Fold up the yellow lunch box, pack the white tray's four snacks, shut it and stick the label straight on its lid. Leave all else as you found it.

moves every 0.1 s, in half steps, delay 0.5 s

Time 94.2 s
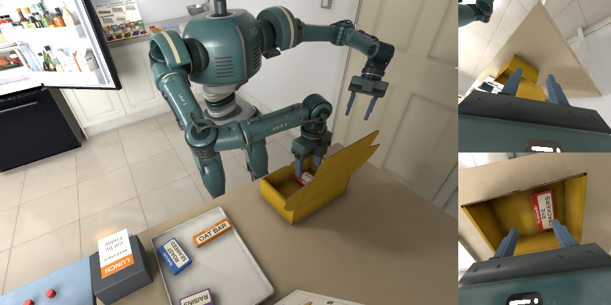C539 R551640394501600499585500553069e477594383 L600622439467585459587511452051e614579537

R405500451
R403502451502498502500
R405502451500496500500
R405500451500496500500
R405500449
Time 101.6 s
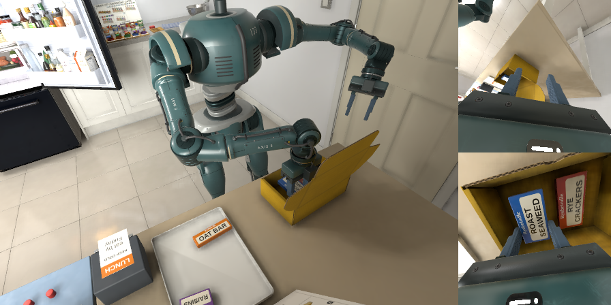C539 R542650382499600500585500553053e467598381 L600622439467585459587511452051e614579537

hold
hold
R498456498
R494412496
R485398491500496500500
R471412488500492500487
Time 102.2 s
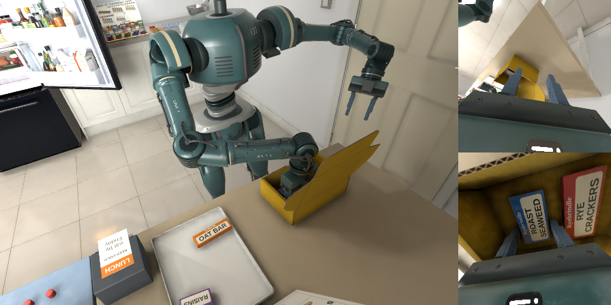C539 R542661383500600500585500553063e467601383 L600622439467585459587511452051e614579537

R453434479500482500500
R438454474500472500500
R428474473500460500500
R422488474500452502500e423480485
R418498474500446502500
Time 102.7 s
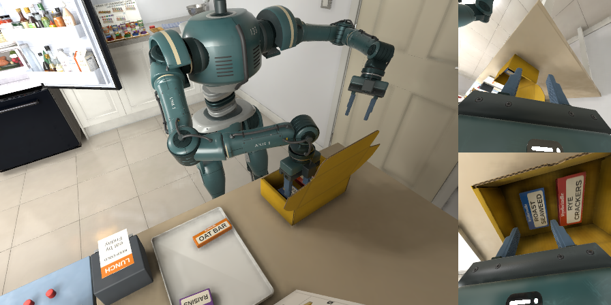C539 R539645382500600500584500554063e466596380 L600622439467585459587511452051e614579537

R416500474500444500500
R416500474500444500500
R418500472500444500500
R418500472500444502500
R420502470500444502500
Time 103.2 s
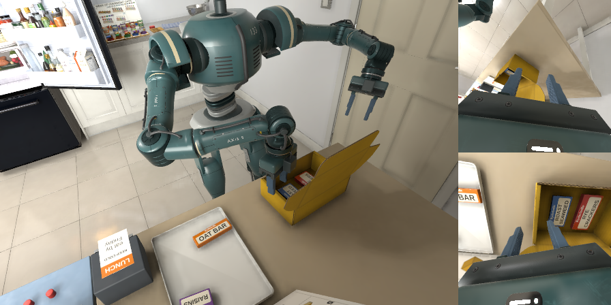C539 R522636375500600500562500578050e450590375 L600622439467585459587511452051e614579537

R422508469500442500500
R424518469500442500500
R428530469498442500500
R430540469498444500500
R434550469498444500500
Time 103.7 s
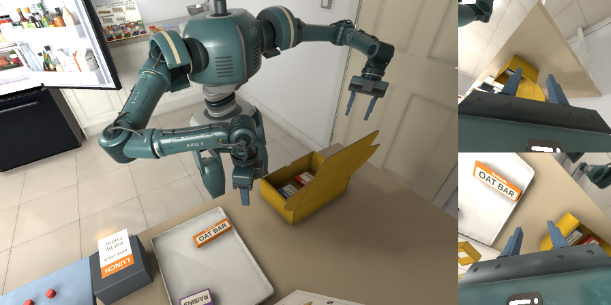C539 R502636369500600500521500598050e428586375 L600622439467585459587511452051e614579537

R440552472500446500500
R463534483500466502500
R486512495
R500502500498498500500
hold
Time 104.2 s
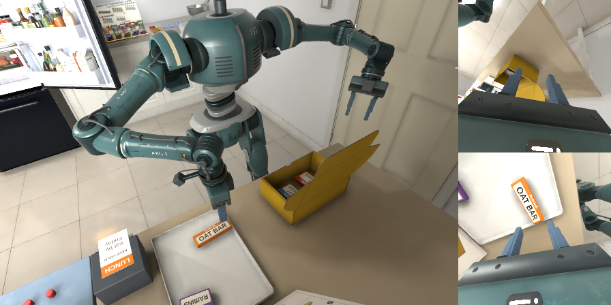C539 R481643360500600500465500594050e410583381 L600622439467585459587511452051e614579537

hold
R502520500e506500496
R502542500
R502546498
R500540500
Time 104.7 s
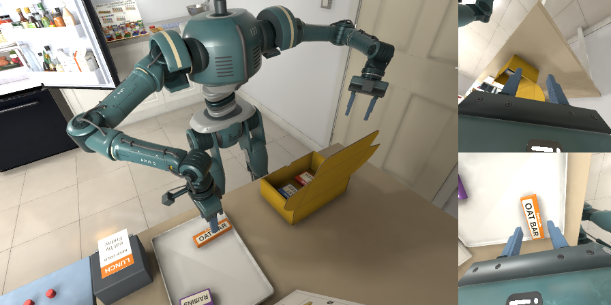C539 R474649357500600500446500584050e405583384 L600622439467585459587511452051e614579537

R500532500
R500526500
R502514500
hold
hold
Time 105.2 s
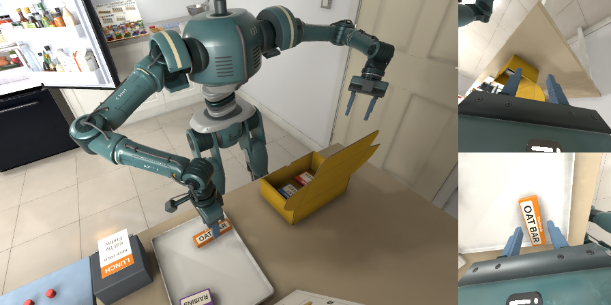C539 R475655357500600500446500584050e406584384 L600622439467585459587511452051e614579537

R498500500500500500496
hold
R500500500500500500496
hold
R500500500500500500496
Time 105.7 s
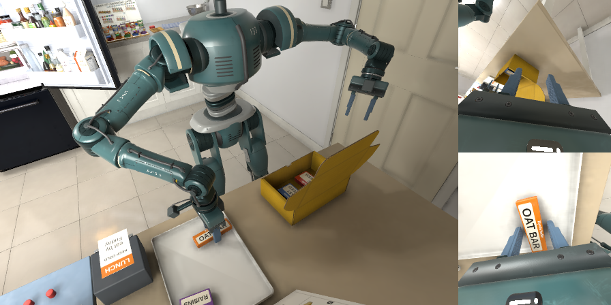C539 R475661357500600500446500584050e407586384 L600622439467585459587511452051e614579537

hold
R500500498500500500496
hold
R500500500500500500496
hold
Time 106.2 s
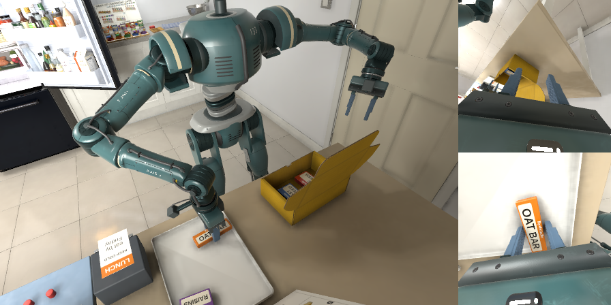C539 R475661357500600500446500584038e407586384 L600622439467585459587511452051e614579537

R500500500500500500496
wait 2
R510456505500506500500
R523414512500514500500
R541400519500526500500
R554414526502536500500
R572434533502546500500
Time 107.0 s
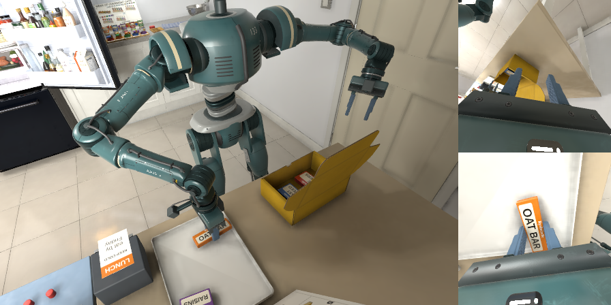C539 R475661357500600500446500584034e407586384 L600622439467585459587511452051e614579537

R585452540502554500500
R595472545502558500500e584510470
R601486547502560500500
R603494551502560500500
R603498553500560500500
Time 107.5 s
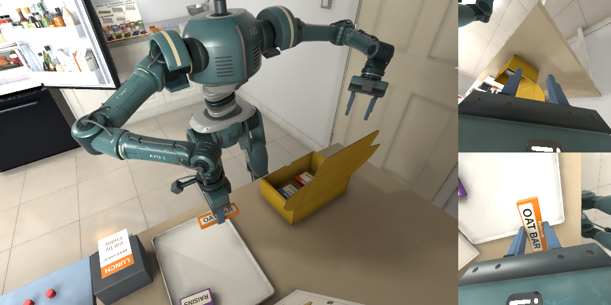C539 R482643360500600499462501592034e410583381 L600622439467585459587511452051e614579537

R603500553500560500500
R603500553500560500500
R605500551500560498500
R603500551500558498500
R601504553500556500500
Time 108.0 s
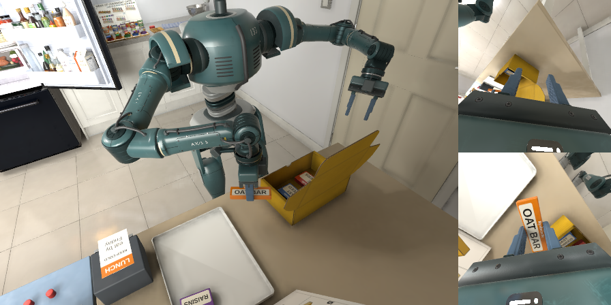C539 R504636370500600500507500600034e433587374 L600622439467585459587511452051e614579537

R597512551500552500500
R587528546500542498500e582510536
R571544539500532498500
R550560528500518498500
R533570516500508498500
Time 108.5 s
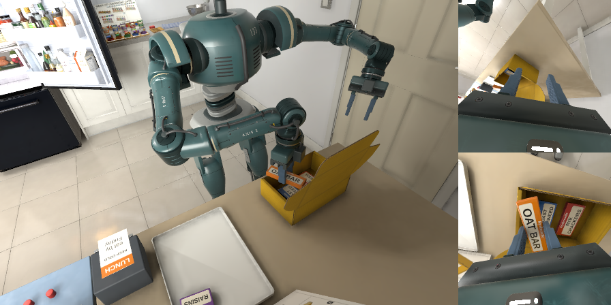C539 R534636386500600500562500579034e461592377 L600622439467585459587511452051e614579537

R516566507
R504556502500500500510
R500534500
hold
hold
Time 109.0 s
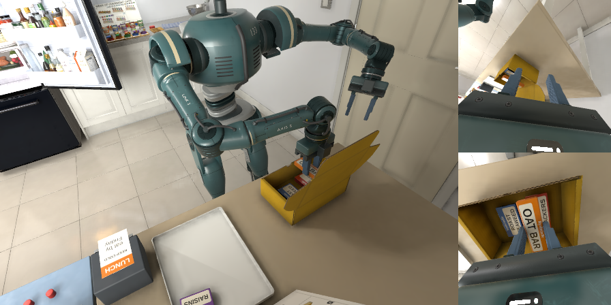C539 R555644397500600500584500554034e481596386 L600622439467585459587511452051e614579537

hold
hold
R494458496
R485418491500500500516
R469408482500496500500e476462466
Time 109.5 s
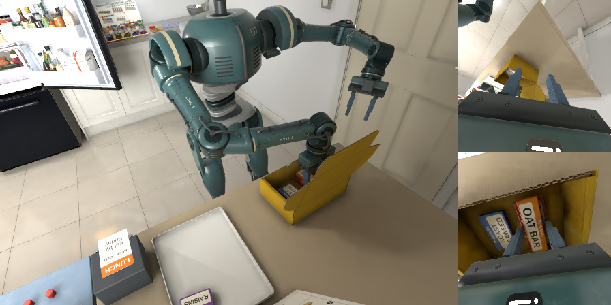C539 R557656398500600500585500553044e483601390 L600622439467585459587511452051e614579537

R450430474500490500500e458470463
R432452463500484500500e437480462
R417470456500478500500e420486462
R407488451500472502500
R403496451500468502500
R401500451500466500500
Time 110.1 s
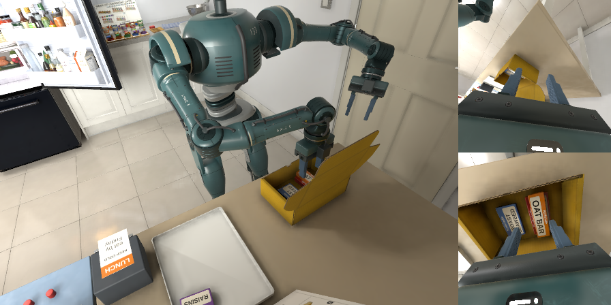C539 R552641395500600500584500554060e480596385 L600622439467585459587511452051e614579537

R401502449500466500500
R401502449500466502500
R401500447500468502500
R406500443500468500500
R412500438500466500500
